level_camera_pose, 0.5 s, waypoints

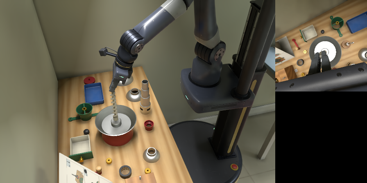R -120 645 759, -40 92 -2, -7 0 100, 6. Camera 942, -2 66 75, 100 3 0
R470661440460592498493500600006

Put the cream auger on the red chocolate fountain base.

R470664440460592498494500600000
